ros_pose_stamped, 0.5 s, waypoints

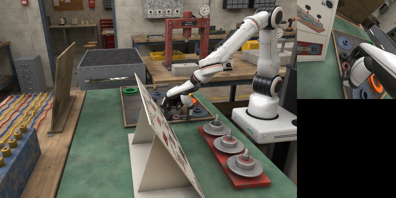R 597 150 11, 0 -1 -100, 79 -61 0, 19, tips 24 38 154, 24 95 156, 9 62 97, -14 58 86, -30 57 78. Base. Camera 854 1090 501, -12 -92 -37, -99 14 -3
pose: {position: {x: 0.5967, y: 0.1495, z: 0.0113}, orientation: {x: 0.898, y: 0.439, z: -0.002, w: 0.003}}
gripper: {position: 0.0194}
thumb: {thumb_x: 0.0237, thumb_y: 0.0379, thumb_z: 0.1539}
index: {index_x: 0.0240, index_y: 0.0951, index_z: 0.1562}
middle: {middle_x: 0.0089, middle_y: 0.0620, middle_z: 0.0972}
ring: {ring_x: -0.0138, ring_y: 0.0581, ring_z: 0.0865}
little: {little_x: -0.0304, little_y: 0.0572, little_z: 0.0785}
base: {forward: 0.0000, left: 0.0000, turn_left: 0.000}

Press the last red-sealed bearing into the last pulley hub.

pose: {position: {x: 0.5803, y: 0.1723, z: 0.0800}, orientation: {x: 0.877, y: 0.481, z: -0.003, w: 0.003}}
gripper: {position: 0.0139}
thumb: {thumb_x: 0.0240, thumb_y: 0.0398, thumb_z: 0.1542}
index: {index_x: 0.0245, index_y: 0.0912, index_z: 0.1564}
middle: {middle_x: 0.0089, middle_y: 0.0617, middle_z: 0.1053}
ring: {ring_x: -0.0137, ring_y: 0.0574, ring_z: 0.0934}
little: {little_x: -0.0295, little_y: 0.0553, little_z: 0.0844}
base: {forward: 0.0001, left: -0.0001, turn_left: 0.000}
